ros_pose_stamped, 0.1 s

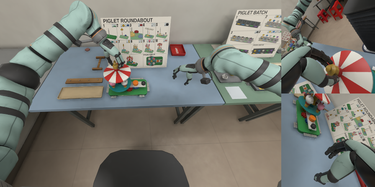R 514 -197 121, 0 0 -100, 70 71 0, 51, tips 13 8 105, 20 71 105, 5 71 106. L 545 128 188, 0 0 -100, 38 92 0, 29, tips 12 -19 104, 20 -60 105, 6 -60 105. Base. Head 1 46. Camera 171 1 518, 54 1 -84, 2 -100 0
right_pose: {position: {x: 0.5136, y: -0.1970, z: 0.1215}, orientation: {x: -0.379, y: -0.926, z: 0.001, w: 0.002}}
right_gripper: {position: 0.0505}
right_thumb: {thumb_x: 0.0129, thumb_y: 0.0079, thumb_z: 0.1046}
right_index: {index_x: 0.0203, index_y: 0.0707, index_z: 0.1053}
right_middle: {middle_x: 0.0054, middle_y: 0.0712, middle_z: 0.1057}
left_pose: {position: {x: 0.5449, y: 0.1278, z: 0.1881}, orientation: {x: -0.194, y: -0.981, z: -0.002, w: 0.001}}
left_gripper: {position: 0.0286}
left_thumb: {thumb_x: 0.0124, thumb_y: -0.0186, thumb_z: 0.1043}
left_index: {index_x: 0.0197, index_y: -0.0597, index_z: 0.1054}
left_middle: {middle_x: 0.0056, middle_y: -0.0600, middle_z: 0.1052}
base: {forward: 0.0000, left: 0.0000, turn_left: 0.000}
head: {pan: 0.017, tilt: 0.803}

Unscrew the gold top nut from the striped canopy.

right_pose: {position: {x: 0.5134, y: -0.1968, z: 0.1217}, orientation: {x: -0.379, y: -0.926, z: 0.001, w: 0.002}}
right_gripper: {position: 0.0504}
right_thumb: {thumb_x: 0.0123, thumb_y: 0.0076, thumb_z: 0.1046}
right_index: {index_x: 0.0203, index_y: 0.0703, index_z: 0.1053}
right_middle: {middle_x: 0.0053, middle_y: 0.0714, middle_z: 0.1057}
left_pose: {position: {x: 0.5441, y: 0.1272, z: 0.1883}, orientation: {x: -0.194, y: -0.981, z: -0.003, w: 0.001}}
left_gripper: {position: 0.0197}
left_thumb: {thumb_x: 0.0123, thumb_y: -0.0229, thumb_z: 0.1043}
left_index: {index_x: 0.0197, index_y: -0.0555, index_z: 0.1054}
left_middle: {middle_x: 0.0056, middle_y: -0.0558, middle_z: 0.1052}
